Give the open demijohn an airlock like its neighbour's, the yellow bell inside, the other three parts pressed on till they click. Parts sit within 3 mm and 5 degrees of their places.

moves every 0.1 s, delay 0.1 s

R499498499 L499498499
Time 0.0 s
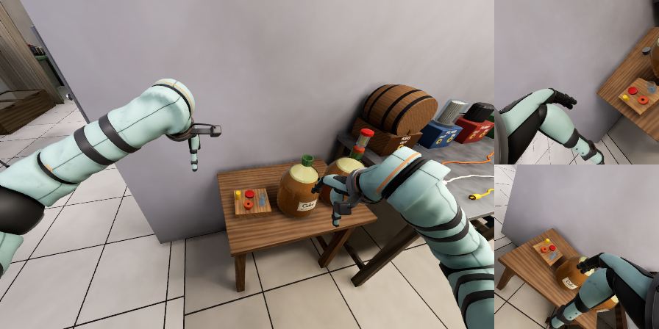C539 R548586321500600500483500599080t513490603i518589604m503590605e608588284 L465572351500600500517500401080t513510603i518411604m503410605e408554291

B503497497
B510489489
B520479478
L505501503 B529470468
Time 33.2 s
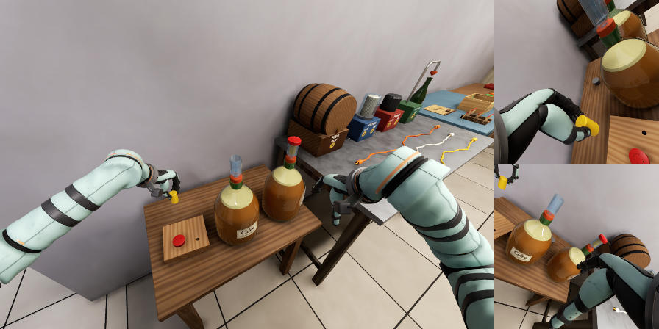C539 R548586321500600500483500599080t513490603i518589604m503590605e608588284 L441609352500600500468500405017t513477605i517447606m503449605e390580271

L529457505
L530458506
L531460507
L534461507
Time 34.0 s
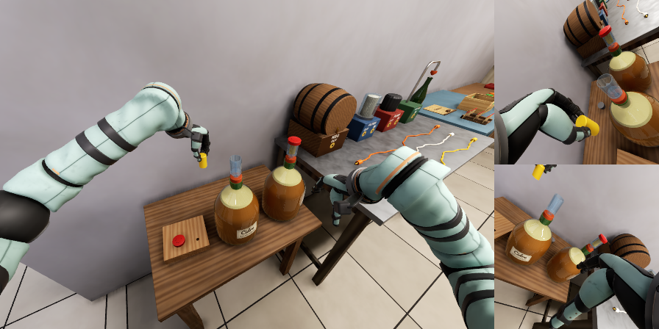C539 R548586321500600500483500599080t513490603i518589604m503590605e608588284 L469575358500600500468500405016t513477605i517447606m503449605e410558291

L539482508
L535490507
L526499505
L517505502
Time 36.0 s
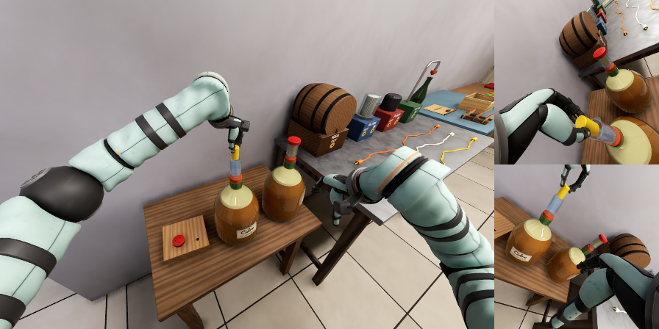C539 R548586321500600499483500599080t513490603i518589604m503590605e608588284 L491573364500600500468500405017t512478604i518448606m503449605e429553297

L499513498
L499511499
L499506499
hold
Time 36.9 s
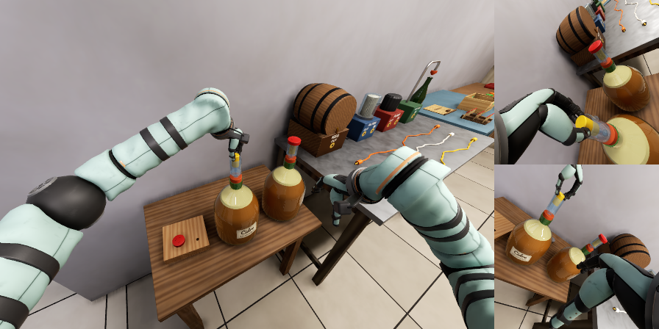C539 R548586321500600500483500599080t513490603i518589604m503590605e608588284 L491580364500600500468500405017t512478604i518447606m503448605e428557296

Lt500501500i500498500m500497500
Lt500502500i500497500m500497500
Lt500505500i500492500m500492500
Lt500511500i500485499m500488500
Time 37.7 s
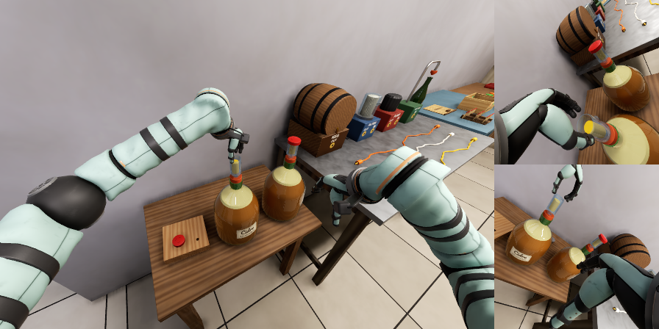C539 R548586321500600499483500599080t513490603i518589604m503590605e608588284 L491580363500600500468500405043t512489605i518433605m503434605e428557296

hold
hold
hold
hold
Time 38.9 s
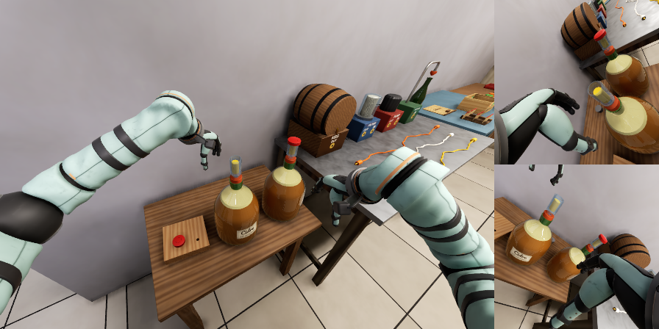C539 R548586321500600500483500599080t513490603i518589604m503590605e608588284 L472581356500600501468501405057t513496605i518425605m503426605e411561291

L467536486
L469538487
L472539488
L473540489
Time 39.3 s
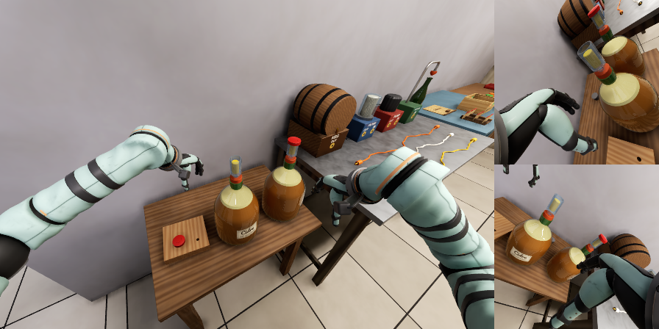C539 R548586321500600499483500599080t513490603i518589604m503590605e608588284 L457597351500600500468500405057t513496605i518425605m503426605e398572281

L475542490
L477543490
L478543490
L479544491
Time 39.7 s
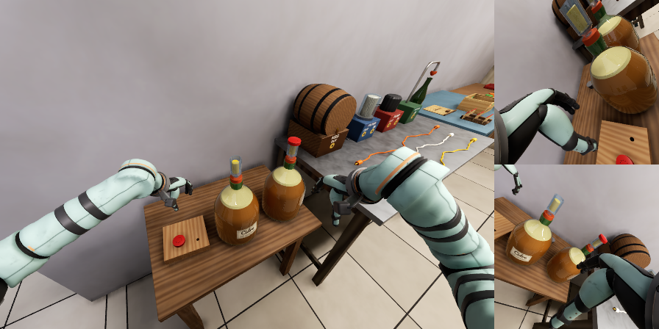C539 R548586321500600500483500599080t513490603i518589604m503590605e608588284 L447616347500600500468500405057t513496605i518425605m503426605e391583271

L480545492
L482545492
L484545492
L486545493
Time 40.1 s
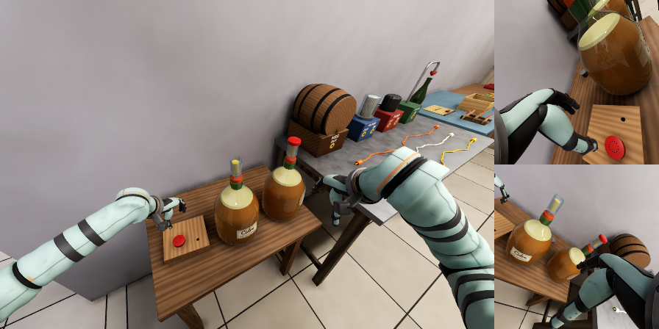C539 R548586321500600500483500599080t513490603i518589604m503590605e608588284 L439637343500600500468500405057t513496605i518425605m503426605e389592262

L489542495
L492537496
L495528497
L498519498
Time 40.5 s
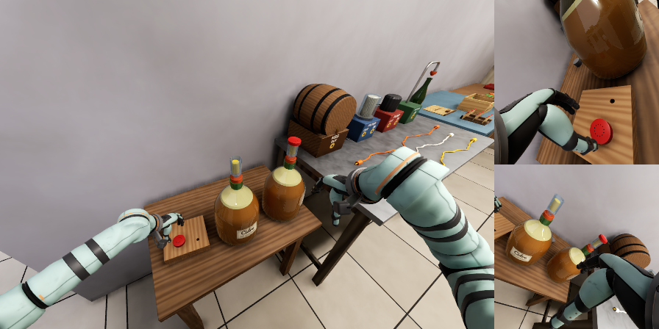C539 R548586321500600500483500599080t513490603i518589604m503590605e608588284 L434655342500600500468500405057t513496605i518425605m503426605e391599256

L500510499
hold
hold
hold
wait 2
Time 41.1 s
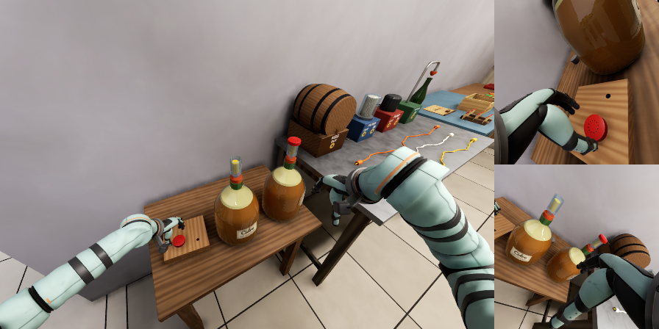C539 R548586321500600500483500599080t513490603i518589604m503590605e608588284 L434659342500600500468500405057t513496605i518425605m503426605e392601256

L501498500
hold
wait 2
L501506499t500499500i500501500m500501500
L501514499
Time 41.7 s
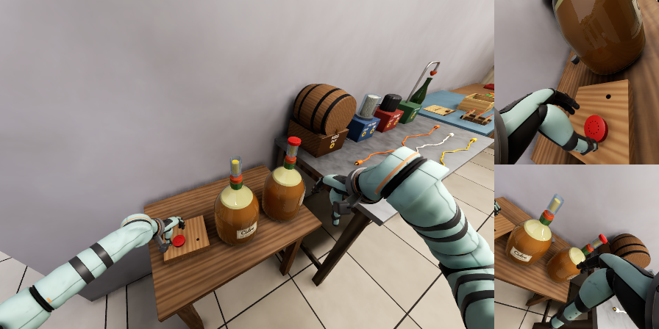C539 R548586321500600500483500599080t513490603i518589604m503590605e608588284 L434659342500600500468500405057t513496605i518425605m503426605e392601256

L501517499
L500515499
L500512498
L499509498
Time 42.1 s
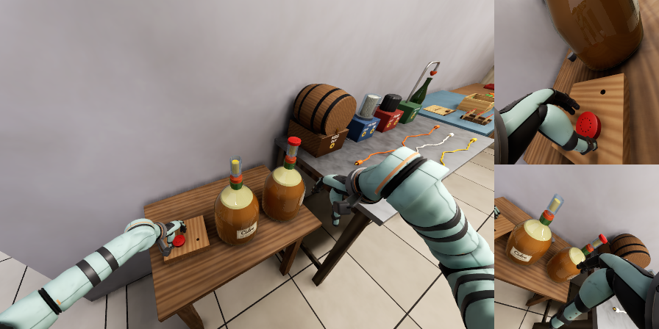C539 R548586321500600500483500599080t513490603i518589604m503590605e608588284 L434666342500600500468500405056t513495605i518426605m503427605e395604256

L500504499
hold
hold
hold
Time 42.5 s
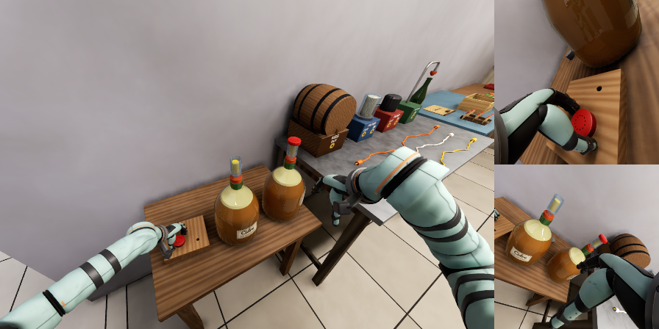C539 R548586321500600500483500599080t513490603i518589604m503590605e608588284 L434669342500600500468500405056t513495605i518426605m503427605e396605256

Lt500496500i500505500m500505500
hold
Lt500496500i500505500m500505500
Lt500496500i500505500m500505500
Lt500496500i500505500m500505500
Lt500496500i500505500m500505500
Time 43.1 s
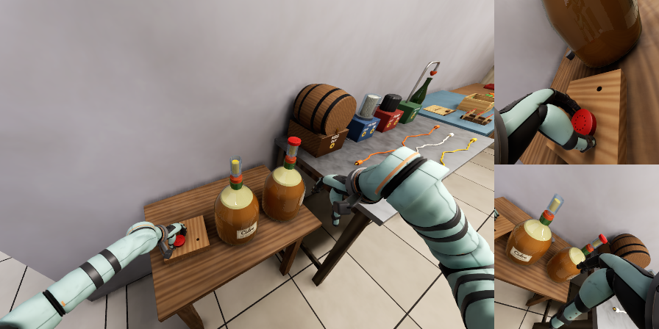C539 R548586321500600500483500599080t513490603i518589604m503590605e608588284 L434669342500600500468500405046t513491605i518432605m503432605e396605256

Lt500501500i500501500m500505500
Lt500495500i500503500m500501500
Lt501487498i500506499m501502499
Lt501481497i500510498m501503498
L500493499m500505498
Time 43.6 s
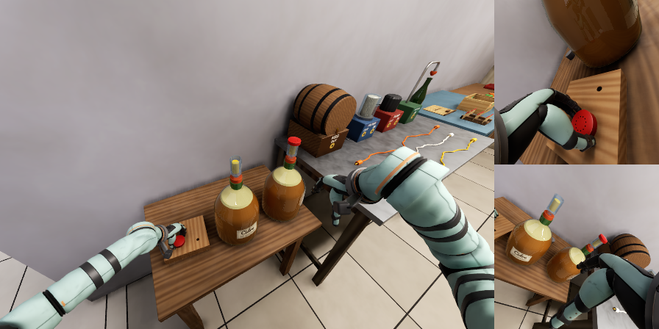C539 R548586321500600500483500599080t513490603i518589604m503590605e608588284 L434669342500600500468500405042t513490605i518435605m503435606e396605256

L500483499t501483497i499512498m500507498
L502471500
L505460501
L508452502m500507499
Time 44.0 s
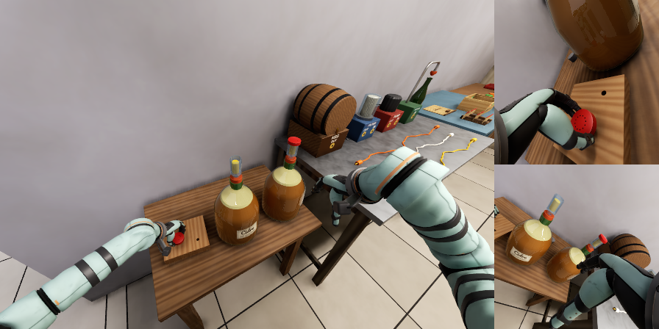C539 R548586321500600500483500599080t513490603i518589604m503590605e608588284 L435662342500600500468500405040t513488604i518435605m503435605e394602256

L511448504
L514447505
L516447505
L517449505
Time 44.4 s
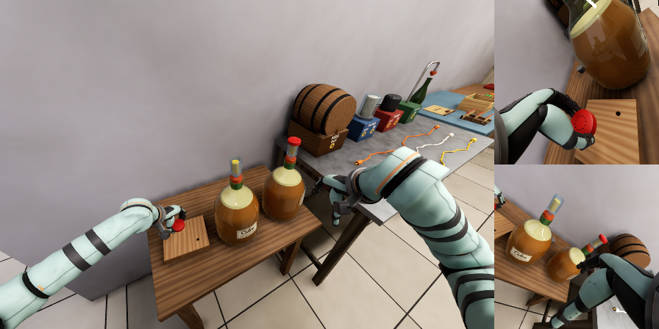C539 R548586321500600500483500599080t513490603i518589604m503590605e608588284 L439641344500600500468500405040t513488604i518435605m503436605e391595260

L519449506
L520449507
L521450507
L522451508
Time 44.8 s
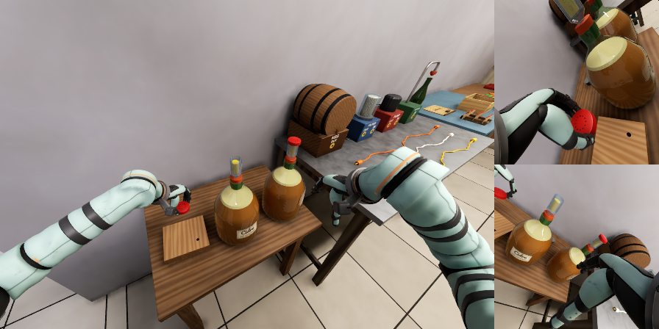C539 R548586321500600500483500599080t513490603i518589604m503590605e608588284 L448619347500600500468500405040t513488604i518435605m503436605e392586269

L523451508
L526452508
L527454509
L529455510
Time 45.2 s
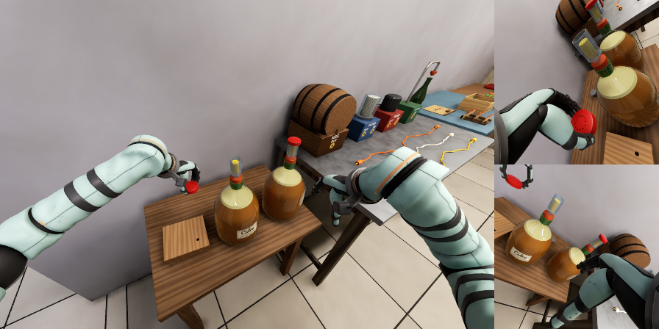C539 R548586321500600500483500599080t513490603i518589604m503590605e608588284 L458598351500600500468500405040t513488604i518435605m503436605e398574280

L531457511
L535461512
L538465513
L540474514
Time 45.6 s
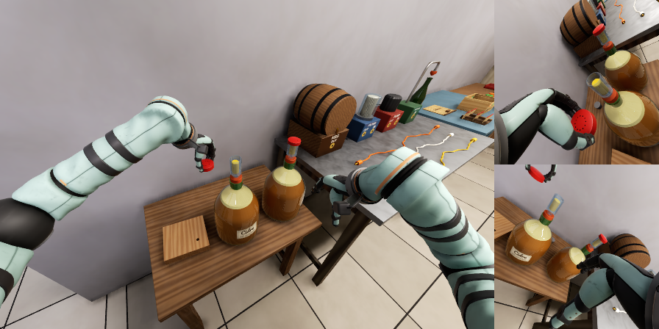C539 R548586321500600500483500599080t513490603i518589604m503590605e608588284 L472580356500600500468500405040t513488604i518435605m503436605e410562291

L539486513
L532498511
L521507507
L511508503
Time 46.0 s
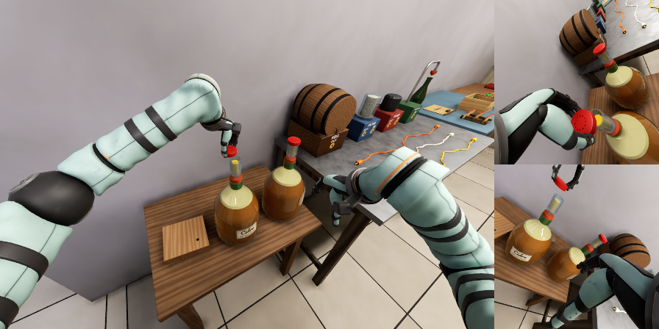C539 R548586321500600500483500599080t513490603i518589604m503590605e608588284 L488574362500600499468499405040t513488604i518435605m503436605e426554296

L503504500
hold
hold
hold
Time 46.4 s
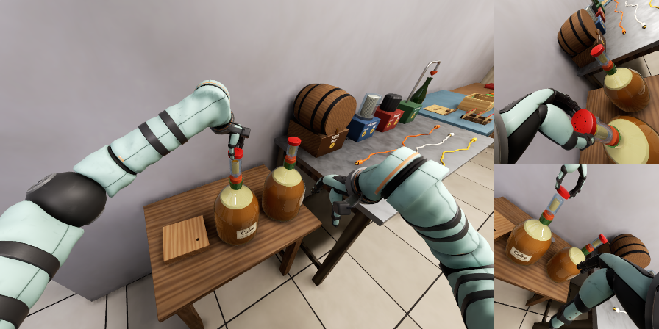C539 R548586321500600500483500599080t513490603i518589604m503590605e608588284 L492576363500600500468500405040t513488604i518435605m503436605e429556297

hold
hold
L498499499
hold
L498498498
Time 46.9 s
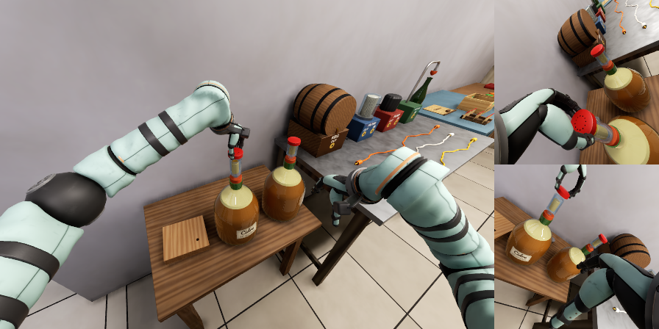C539 R548586321500600499483500599080t513490603i518589604m503590605e608588284 L491576363500600500468500405040t513488604i518435605m503436605e429556297

hold
hold
L500502499t501477495i500515497m501508498
L500505499t503460486i499527492m501514496
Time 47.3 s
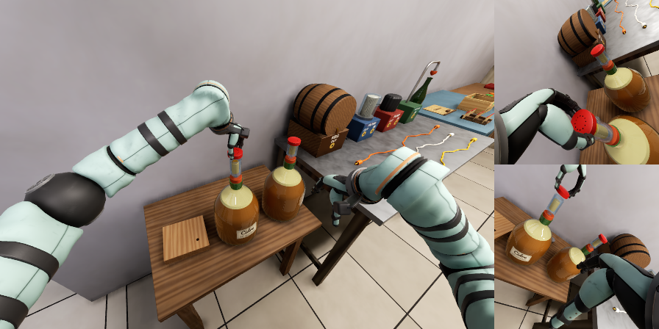C539 R548586321500600500483500599080t513490603i518589604m503590605e608588284 L491576363500600500468500405040t513488604i518435605m503436605e429556297

L499506498t506447471i499537484m501520492
L499507498t507447471i499537484m501521492
L499507499t508446470i499538483m501522492
L499507499
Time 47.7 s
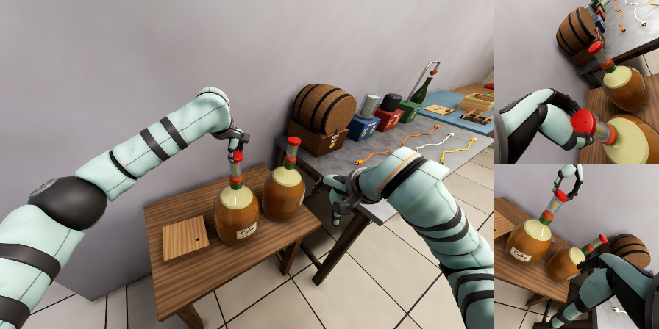C539 R548586321500600499483500599080t513490603i518589604m503590605e608588284 L492580363500600500468500405038t511487604i518436605m503436605e428558296

L499508498t509447469
L499509498
L499511499
L499514499
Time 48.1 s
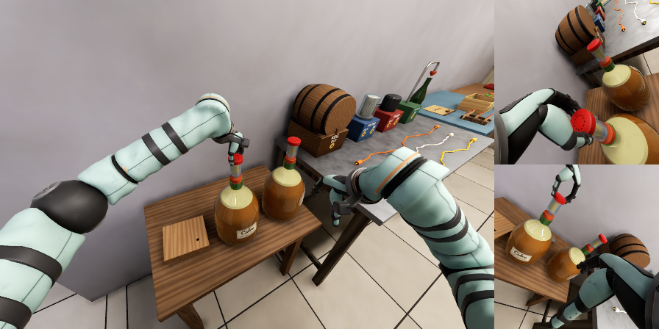C539 R548586321500600500483500599080t513490603i518589604m503590605e608588285 L492582364500600501468501405038t510486604i519436605m503436605e428560297

L499514499
hold
hold
hold
L499505499t509449473i498536485m501521493
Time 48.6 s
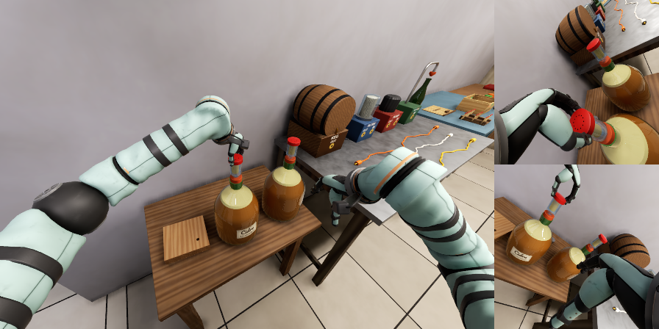C539 R548586322500600500483500599080t513490603i518589604m503590605e607589285 L491583364500600501468501405038t510486604i519436605m503436605e428561297

L499498499t508454479i498532488m501519494
L499497499t507460485i498528491m500516495
L499496498t506466489i499523494m500514496
Lt505470492i500520495m500511497
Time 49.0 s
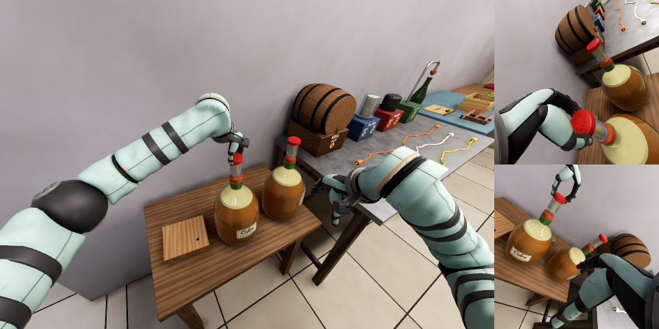C539 R548586321500600499483501599080t513490603i518589604m503590605e608588284 L492582363500600500468500405038t510487604i518436605m504436605e428560296

Lt504472493i499518496
Lt504474494i499517497m501510498
Lt503475495i498516497
Lt503477495i499515497m500509498
L499497499
Lt503478495
L499497498
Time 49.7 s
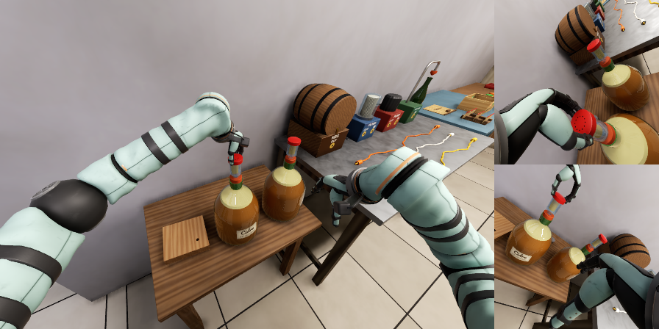C539 R548586321500600500483500599080t513490603i518589604m503590605e608588284 L492582363500600500468500405040t511488604i519436606m503435606e428559296

hold
Lt502478496i499514497
hold
Lt502484497i499511498m501507498
Lt501494500i500504500m500502500
Lt500501500i500499500m500499500
Lt500501500i500498500m500498500
Lt500501500i500498500m500498500
Lt500502500i500498500m500498500
Lt501505500i500495500m500495500
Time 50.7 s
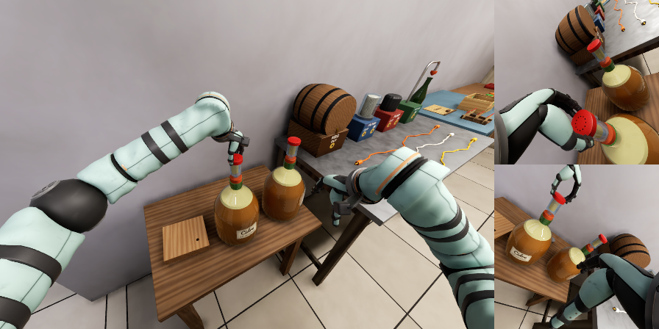C539 R548586321500600500483500599080t513490603i518589604m503590605e608588284 L491582363500600500468500405044t510490604i519433606m503433606e428559296

Lt501509500i499490500m500490499
Lt502507500i499492500m500492499
Lt502504500
L499497499
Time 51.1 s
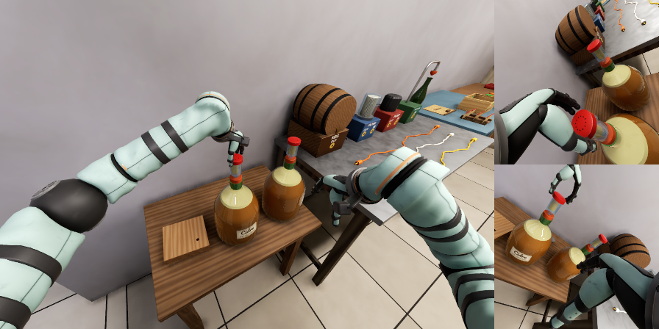C539 R548586321500600500483500599080t513490603i518589604m503590605e608588284 L491582363500600500468500405059t511497605i518425606m503425606e428559296

L499489498
L498481497
L492480493
L484483487
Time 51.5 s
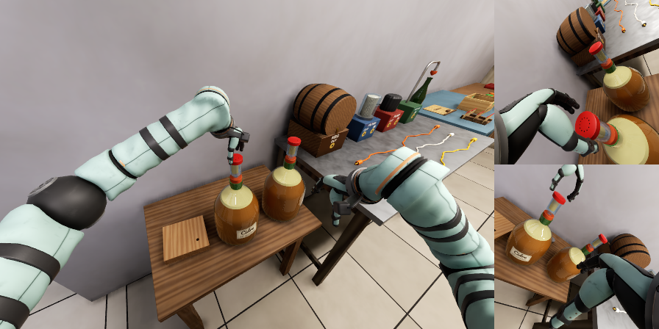C539 R548586321500600499483500599080t513490603i518589604m503590605e608588284 L491578363500600500468500405061t513498605i518424606m503424605e428557296

L475487480
L469491475
L468494475e469506490
L472496478
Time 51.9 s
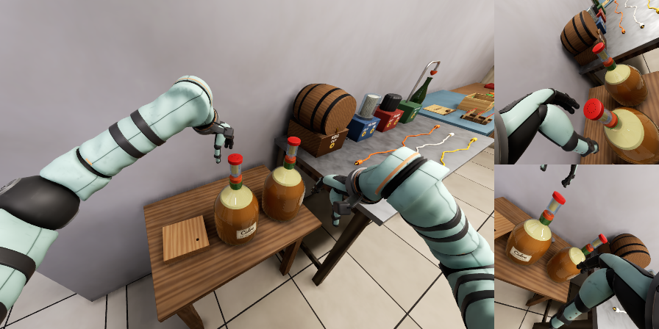C539 R548586321500600499483500599080t513490603i518589604m503590605e608588284 L482572356500600501468501405061t513498605i518424606m503424605e417556294

L478498482
L484498487
L491498493
L497499497
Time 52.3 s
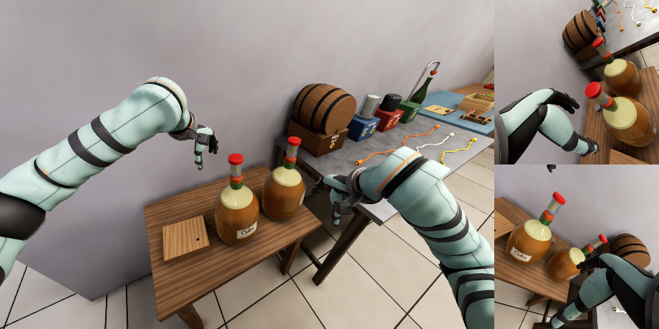C539 R548586321500600500483500599080t513490603i518589604m503590605e608588284 L472572348500600501468501405061t513498605i518424606m503424605e407557290

L500499498
hold
hold
hold
L504499502t500499500i500498500
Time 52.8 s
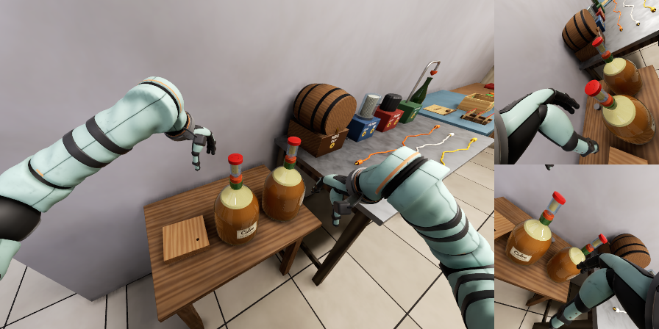C539 R548586321500600499483500599080t513490603i518589604m503590605e608588284 L472572348500600500468500405061t513498605i518424606m503424605e406557289

L508499506t500494500i500502500m501502500
L511500508t500498500i500500499
L513500509t500496500i500501500
L516500512t500501500i500501500
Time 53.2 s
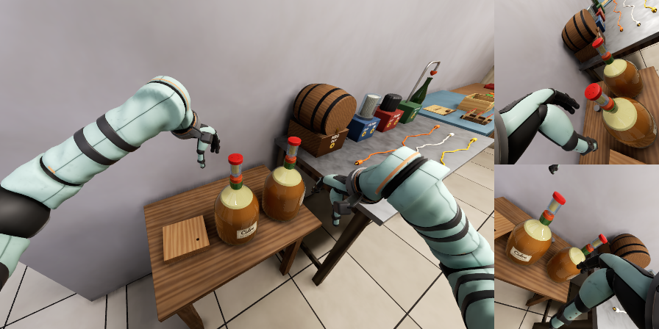C539 R548586321500600500483500599080t513490603i518589604m503590605e608588284 L475572350500600500468500405057t513495605i518425606m504425605e410557291

L519501514
L523502517
L525501518
L520501514
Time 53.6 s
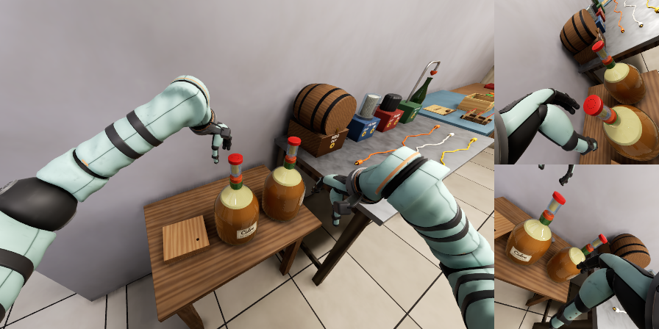C539 R548586321500600500483500599080t513490603i518589604m503590605e608588284 L483573357500600499468499405057t513495605i518425606m504426605e420556295

L513501509
L507501506
L504501503
L502502501
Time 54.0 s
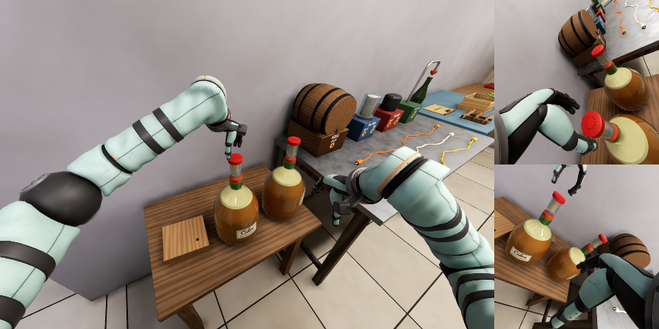C539 R548586321500600500483500599080t513490603i518589604m503590605e608588284 L490574362500600499468499405057t513496605i518426606m504426605e428555297

L501503499
hold
L499499499
hold
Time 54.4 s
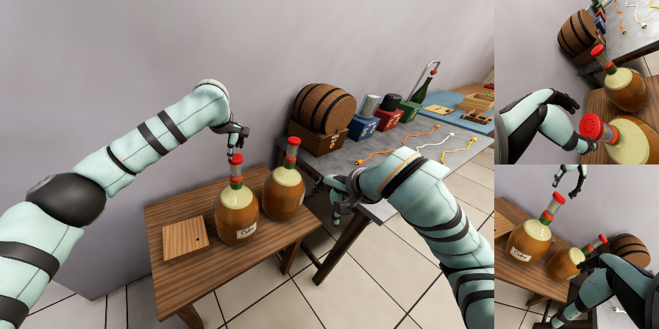C539 R548586321500600500483500599080t513490603i518589604m503590605e608588284 L491576363500600500468500405057t513496605i518426606m504426605e429556297

hold
L499503498t500499500i500501500
L499507498t500496500m500502500
L498508498t500499500m500501500
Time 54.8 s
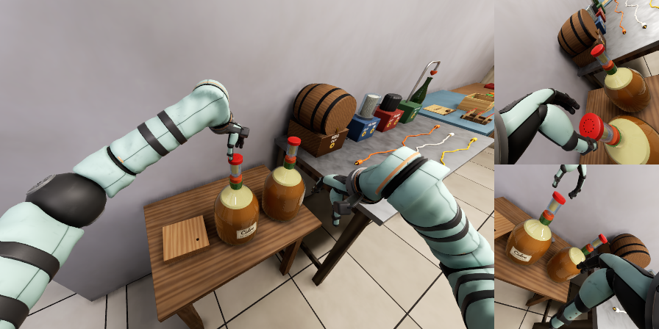C539 R548586321500600500483500599080t513490603i518589604m503590605e608588284 L491576363500600500468500405057t513495605i518426606m504426605e429557297

L498508498
L499508498
L499508498t500501500
L499505499
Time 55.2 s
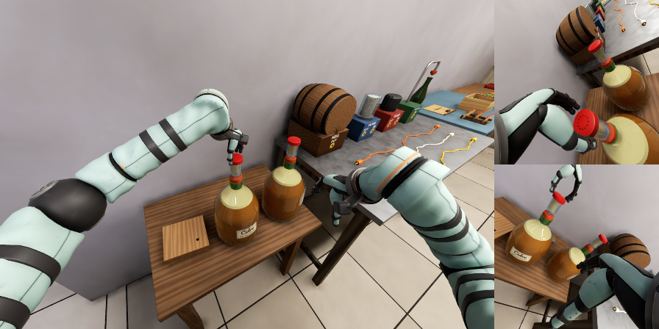C539 R548586321500600499483500599080t513490603i518589604m503590605e608588284 L491581363500600500468500405055t513494605i518426606m504427605e428559296

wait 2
L499498498
Lt500498500i500501500m500503500
Lt500496500i500504500m500505500
hold
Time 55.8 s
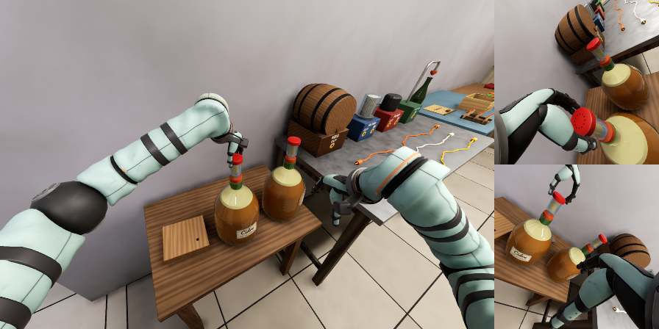C539 R548586321500600500483500599080t513490603i518589604m503590605e608588284 L491582363500600500468500405055t513494605i518426606m504427605e428560296

Lt500496500i500504500m500505500
Lt500496500i500504500m500505500
Lt500496500i500504500m500505500
Lt500496500i500505500m499500500
Lt499500500i500500499m500501500
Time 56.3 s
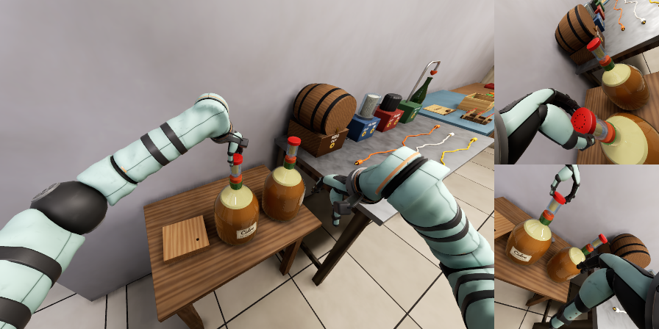C539 R548586321500600499483501599080t513490603i518589604m503590605e608588284 L491582363500600500468500405043t513489605i518433606m504433606e428560296

Lt501479496i499514498m500508498
Lt504458484i499527492m500516495
Lt507447471i499537486m500522492
hold
Lt508448470i499539484m501524492
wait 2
L499495498
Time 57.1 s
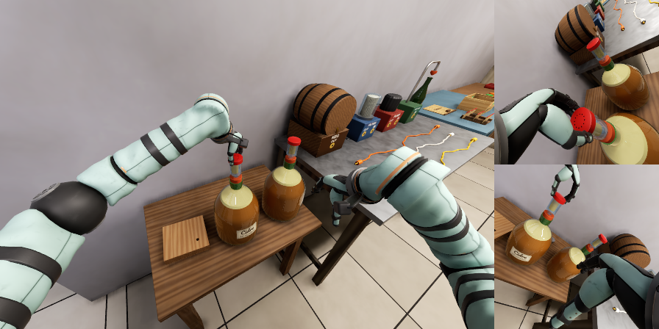C539 R548586321500600500483500599080t513490603i518589604m503590605e608588284 L491582363500600500468500405038t512485605i518434605m502435605e428560296

L499493498
L499491498
L499489498
L499487498t508447468
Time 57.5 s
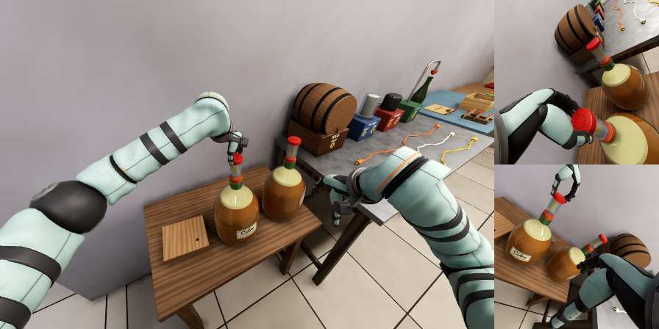C539 R548586320500600499483501599080t513490603i518589604m503590605e608588283 L491582362500600500468500405038t512486605i518435605m502436606e428560295

L499490497
L499493498
L499494500
hold
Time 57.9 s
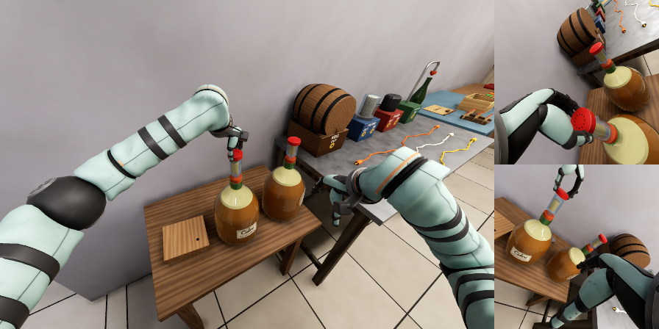C539 R548586321500600500483500599080t513490603i518589604m503590605e608588284 L491578363500600500468500405038t512485605i518435605m502436606e428558297

hold
hold
hold
hold
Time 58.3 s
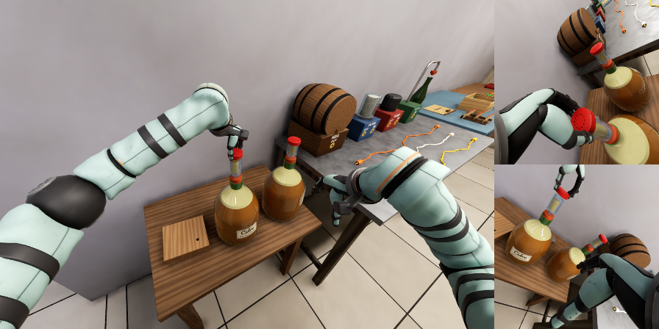C539 R548586321500600500483500599080t513490603i518589604m503590605e608588284 L491577363500600500468500405038t512485605i518435605m502436606e428557296

L491491495t507452474i499534487m501520492
L482485492t505457481i499530490m501517494
L469492487t504463486i499525493m501515495
L459504483t503470491i499520496m502512497
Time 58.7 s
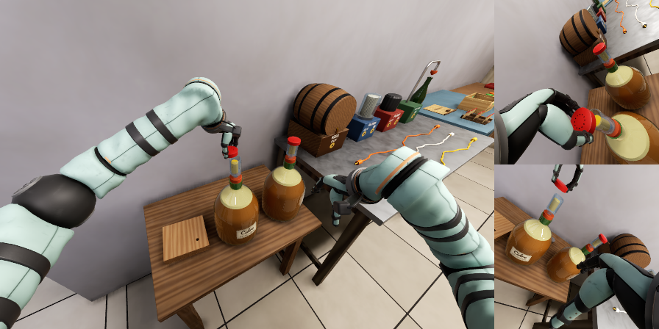C539 R548586321500600499483500599080t513490603i518589604m503590605e608588284 L486574361500600500468500405038t512486605i518435605m502436606e424556296

L456517482t502474493i500517496m502510497
L458528484t502476494i500516497m501509497
L463535485t501478495i500515497
L467538486t501479496i499514498m500509498e473531478
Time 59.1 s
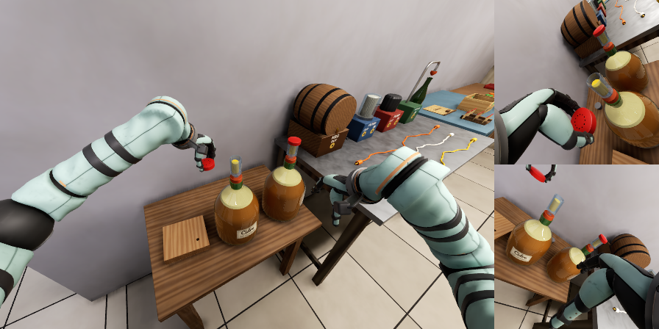C539 R548586321500600500483500599080t513490603i518589604m503590605e608588284 L468583354500600501468501405039t512487605i518435605m503436606e408564289

L469540487t501480496i499513498m500508498
L471543488i499512498
L474544489t501480496m501507498
L476545490
